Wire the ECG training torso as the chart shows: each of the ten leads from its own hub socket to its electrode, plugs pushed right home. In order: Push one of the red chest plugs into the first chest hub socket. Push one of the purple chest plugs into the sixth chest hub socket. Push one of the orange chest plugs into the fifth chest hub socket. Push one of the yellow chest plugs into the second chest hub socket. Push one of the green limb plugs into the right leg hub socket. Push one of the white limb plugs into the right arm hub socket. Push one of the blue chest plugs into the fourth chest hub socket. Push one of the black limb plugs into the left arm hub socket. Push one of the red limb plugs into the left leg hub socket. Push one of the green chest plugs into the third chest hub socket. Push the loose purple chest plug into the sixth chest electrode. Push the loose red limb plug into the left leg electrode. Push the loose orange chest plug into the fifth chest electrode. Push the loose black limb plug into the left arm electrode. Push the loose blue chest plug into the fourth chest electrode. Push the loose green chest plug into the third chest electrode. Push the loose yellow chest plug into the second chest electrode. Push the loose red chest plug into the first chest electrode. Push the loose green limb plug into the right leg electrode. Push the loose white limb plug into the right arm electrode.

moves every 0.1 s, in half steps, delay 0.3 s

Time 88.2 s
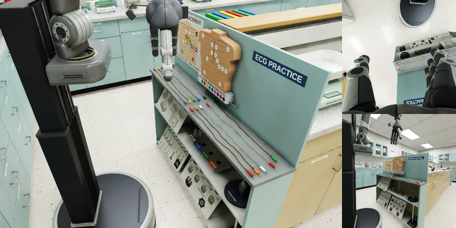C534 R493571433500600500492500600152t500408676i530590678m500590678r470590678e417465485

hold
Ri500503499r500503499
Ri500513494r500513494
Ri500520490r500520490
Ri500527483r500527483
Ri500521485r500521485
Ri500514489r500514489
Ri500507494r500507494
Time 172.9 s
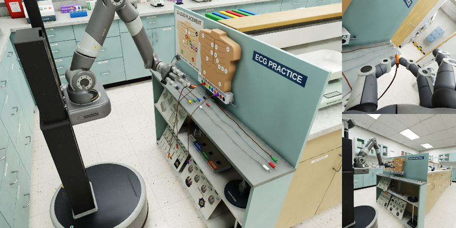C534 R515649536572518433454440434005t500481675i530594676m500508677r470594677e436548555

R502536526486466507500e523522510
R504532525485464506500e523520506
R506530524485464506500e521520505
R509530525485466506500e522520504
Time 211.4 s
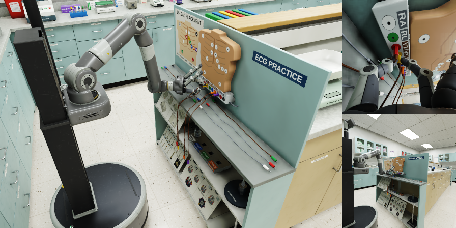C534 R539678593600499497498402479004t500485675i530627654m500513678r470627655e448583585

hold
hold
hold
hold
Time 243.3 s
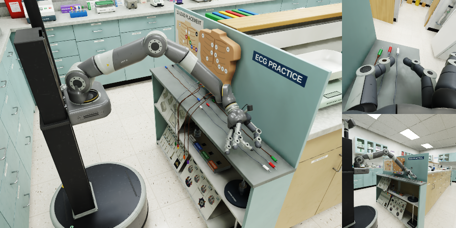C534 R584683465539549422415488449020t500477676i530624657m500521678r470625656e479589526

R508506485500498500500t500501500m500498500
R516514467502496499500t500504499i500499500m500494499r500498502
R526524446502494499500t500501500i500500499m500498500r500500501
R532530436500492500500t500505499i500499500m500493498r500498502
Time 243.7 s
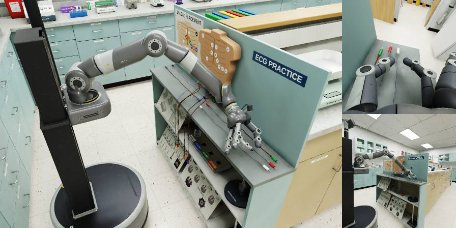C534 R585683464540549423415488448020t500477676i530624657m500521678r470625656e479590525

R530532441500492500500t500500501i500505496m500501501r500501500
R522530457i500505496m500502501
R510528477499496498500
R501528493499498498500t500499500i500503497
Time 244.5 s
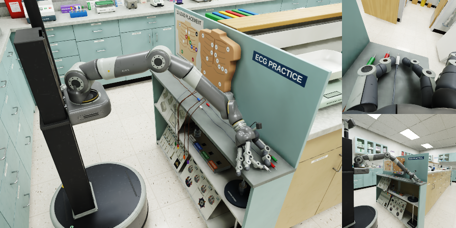C534 R592695448543550425417489445016t500479676i530624657m500518678r470624658e483603516

R441502486502532495500
R441502486503532496500
R448502487502530499500
R458500488500524500500
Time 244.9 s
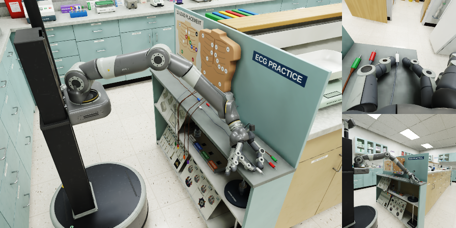C534 R578695445528550418406495465017t500479676i530625657m500519678r470624658e483601517

R474502493502514490500
R486504496505506479500
R492504497506502472500
R492504497506500468500
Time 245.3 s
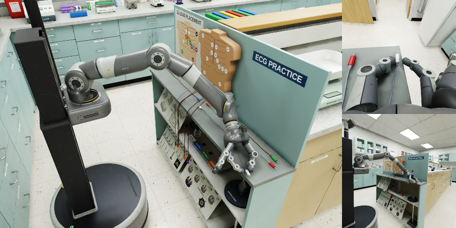C534 R571696443519550416402502479017t500479676i530625657m500519678r470624658e482600518

R492504497507500467500e492478520
R492504497509500466500
R492506497508500469500
R493504499505500475500
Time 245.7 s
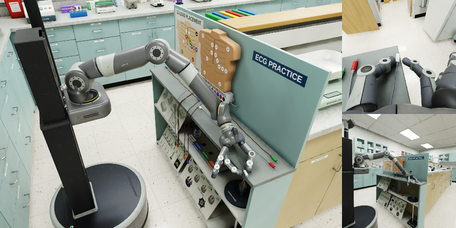C534 R569696442530548418405524480017t500479676i530625657m500519678r470624658e481595522

R496502500503500485500
hold
hold
hold
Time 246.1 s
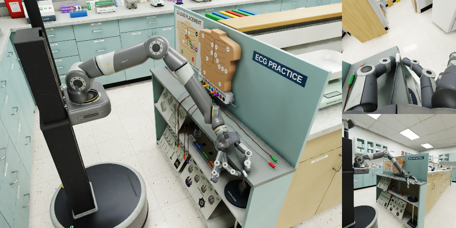C534 R568697442539546420411542481017t500479676i530625657m500519678r470624658e481594527

hold
R501500497498504501500t500505500m500495500
R500500496498508501500
R500502496498506501500t500505500m500495500
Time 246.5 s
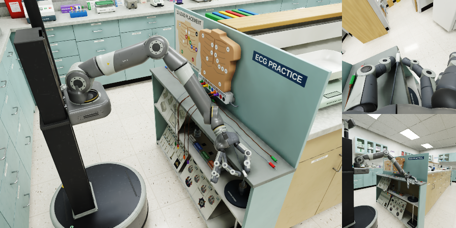C534 R568697442539546420411542482017t500479676i530625657m500519678r470624658e480594527

Rt500499500m500495500
Rt500506498i500499501m500491497r500500499
Rt500517492i500494505m500476488r500497502
Rt500528486i500493506m500464478r500494505
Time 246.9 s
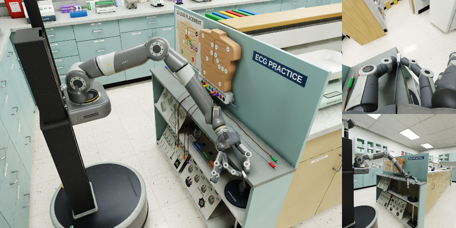C534 R568697441535545418411542484009t500482676i530625657m500514679r470624658e481595526

Rt500529485i500492506m500461475r500494505
Ri500492506m500461475r500495504
Ri500492506r500495503
Ri500492505r500496503
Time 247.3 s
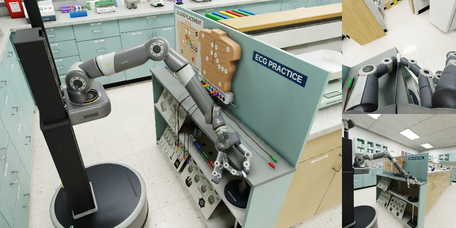C534 R568697441535545418411542484005t500484675i530618662m500512677r470614666e481596526

Ri500492505r500497502
R501496502i500492505r500496503
R502480508i500492505r500498501
R506458515496498500500i500492505
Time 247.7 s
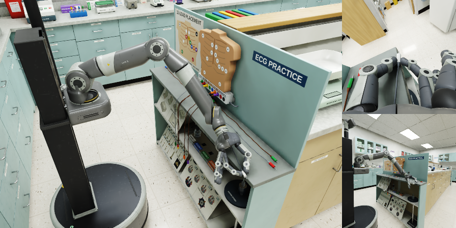C534 R568697441535545418411542484005t500484675i530608669m500512677r470610669e481596526

R508432523494494501500
R510410528493492504500
R513398534493492504500
R512398536492492502500
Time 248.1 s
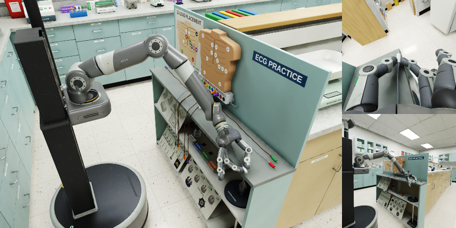C534 R569689444537543418411541481005t500484675i530599675m500512677r470603673e479590529

R512398536490492503500
R513396534491492505500
R513396534493492504500
R512398536492492502500
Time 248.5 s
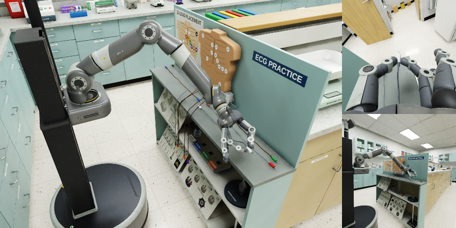C534 R572666452542539418411537472005t500484675i530598676m500512677r470603674e471576532

R513398538492492502500
R514398535490492503500
R513396534490492503500
R514396535492492502500
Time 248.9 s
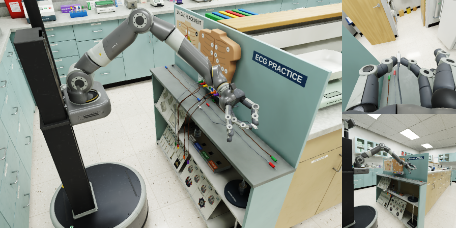C534 R575643460547535419413533464005t500484675i530598676m500512677r470602674e462564534

R511396535492492502500
R511398535492492502500
R513398534492492502500
R512398532493492504500
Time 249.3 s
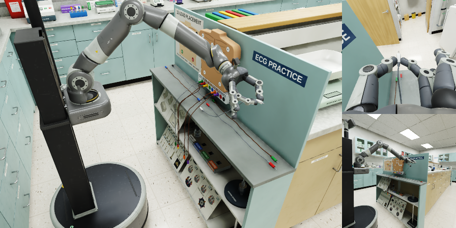C534 R578620468551531420415529457005t500484675i530598676m500512677r470602674e454555534

R509408525493492504500
R507418517494492501500
R505428509494494501500
R503432505494496501500
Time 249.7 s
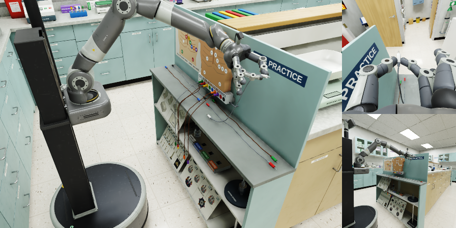C534 R581597475555528422417524450005t500484675i530598676m500512677r470602674e448550533

R501434502496496500500
R498432501496494500500
R494434501495494503500
R488434499495494503500
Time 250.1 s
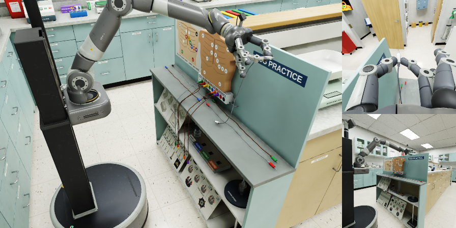C534 R581582477558525423419521446005t500484675i530598676m500512677r470602674e444547532

R471442501494494505500
R448452505491494509500
R419466509488494511500
R399480510485492515500
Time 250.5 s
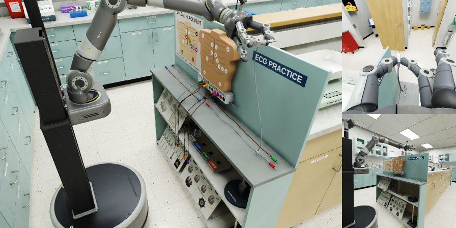C534 R577567477561524424421515441005t500484675i530598676m500512677r470602674e437542530

R392490509486492516500
R391496512487494518500
R393504520487494518500
R398514529487492518500
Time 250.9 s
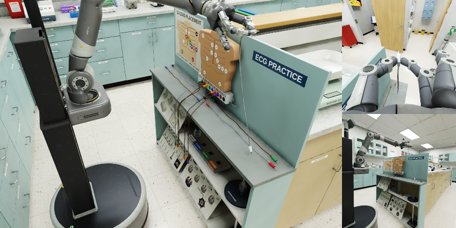C534 R554562479563522426424499435005t500484675i530598676m500512677r470602674e416533527

R417536544486492516500
R440558563487490514500
R459570573490488512500
R465574575492488511500
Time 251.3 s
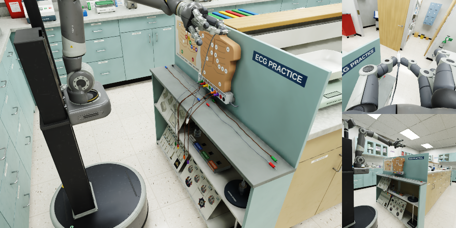C534 R535566486566522428429485431005t500484675i530598676m500512677r470602674e395529522

R467574574490490512500
R470576577490490512500
R471576578492488511500
R468574576492486511500
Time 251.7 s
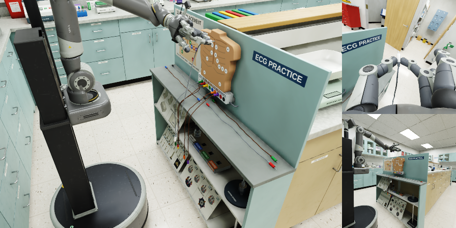C534 R527582502571522433438473426005t500484675i530598676m500512677r470602674e391529521

R467574574490486512500
R469574575490488512500
R470574577492488511500
R468572576492486511500
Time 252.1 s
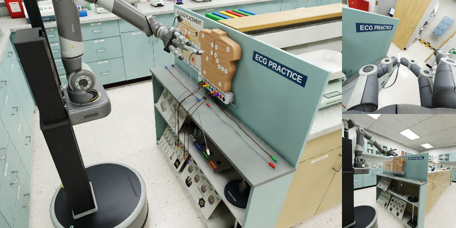C534 R520598519576523439449463423005t500484675i530598676m500512677r470602674e393529524

R467572574490486512500
R468572573490488512500
R469574575490488512500
R468572576491486509500
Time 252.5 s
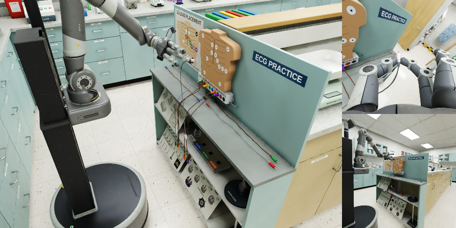C534 R512614536580525445460453421005t500484675i530598676m500512677r470602674e401530530

R468572576491486509500
R468574576490486512500
R469572575490486512500
R468572573492486511500
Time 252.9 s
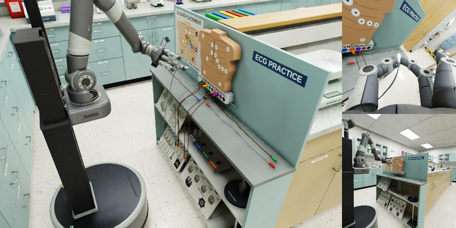C534 R505631553583527451471445422005t500484675i530598676m500512677r470602674e410534541

R469572575489486510500e543536561
R472572576487484509500
R481572571484478508500m500460474
R490568566482472505500
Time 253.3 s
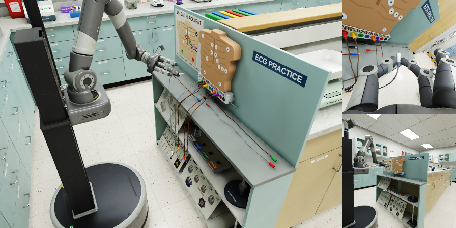C534 R498647570586530458484437424005t500484675i530598676m500512677r470602674e420541555

R498560557480468501500
R506554551479468502500
R514550549479468502500
R524546551479470500500
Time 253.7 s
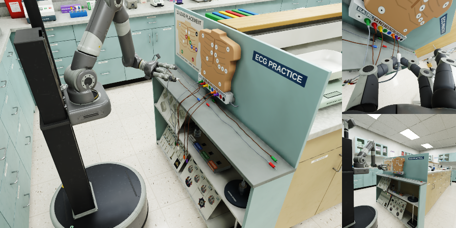C534 R496662586591528470501426433005t500484675i530598676m500512677r470602674e427551570

R540540551482474500500e542542519
R554532551487478500500e546536505
R565522543491484500500
R571512540494488501500
